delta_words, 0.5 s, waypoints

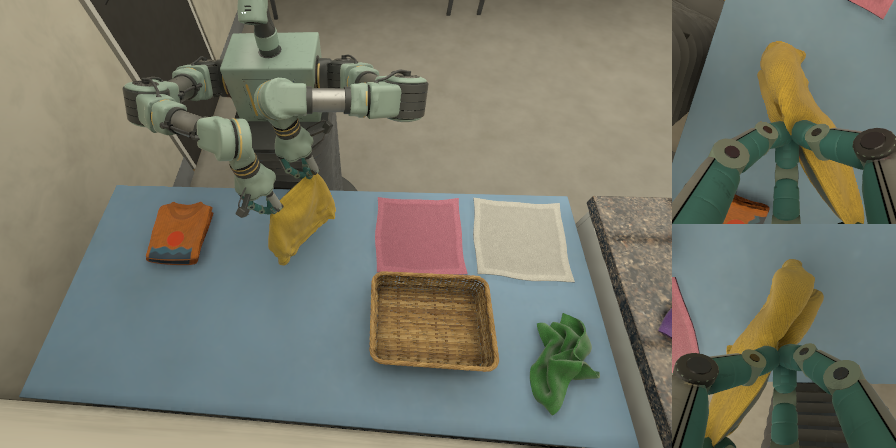R -217 745 479, 9 99 -3, -78 10 61, 0, tips 0 -12 144, 6 -1 147, -3 3 146. L -134 744 583, 10 99 -3, 78 -10 -61, 0, tips 0 15 144, 4 1 148, -5 0 147. Base. Camera 1835, -6 87 49, 100 7 0

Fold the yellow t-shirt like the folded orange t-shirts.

R right 85 down 20 near 20 tipnear 3 ccw 12 tipright 7 open 43t500526483i461481459m536479462 L right 62 down 20 near 6 tipnear 4 ccw 12 tipright 7 open 45t500474483i460520457m538519460 B500500500
